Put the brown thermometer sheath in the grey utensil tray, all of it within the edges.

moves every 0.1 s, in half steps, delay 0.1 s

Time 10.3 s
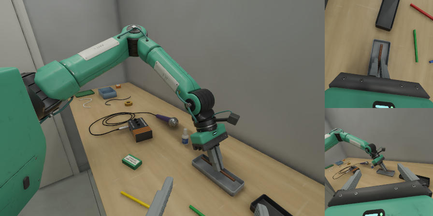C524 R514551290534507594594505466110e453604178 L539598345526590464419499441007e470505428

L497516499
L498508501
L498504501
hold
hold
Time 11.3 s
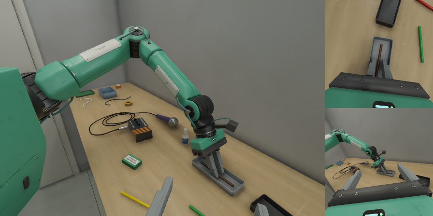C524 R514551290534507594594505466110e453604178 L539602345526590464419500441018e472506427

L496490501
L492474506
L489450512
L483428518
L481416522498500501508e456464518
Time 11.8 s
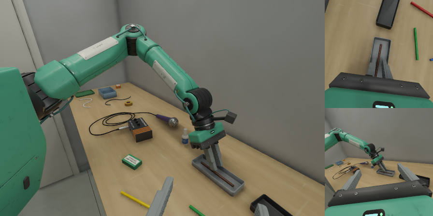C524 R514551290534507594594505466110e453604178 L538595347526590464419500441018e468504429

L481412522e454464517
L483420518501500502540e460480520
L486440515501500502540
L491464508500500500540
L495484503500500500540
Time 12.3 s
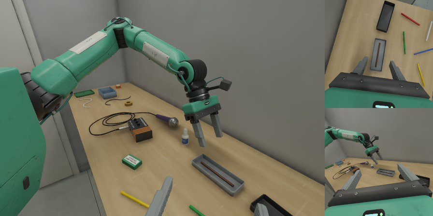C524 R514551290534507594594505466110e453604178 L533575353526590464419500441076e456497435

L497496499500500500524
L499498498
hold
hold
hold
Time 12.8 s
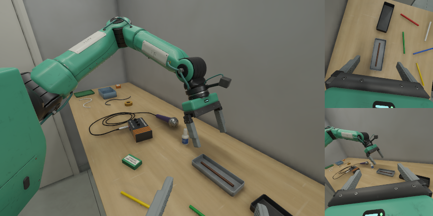C524 R514551290534507594594505466110e453604178 L533574353526590464419500441110e455497435

hold
hold
hold
hold
hold
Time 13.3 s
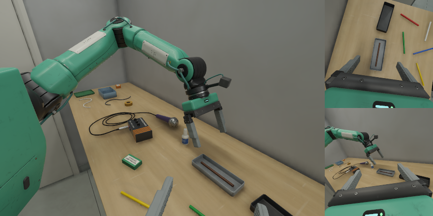C524 R514551290534507594594505466110e453604178 L533574353526590464419500441110e455496435

done
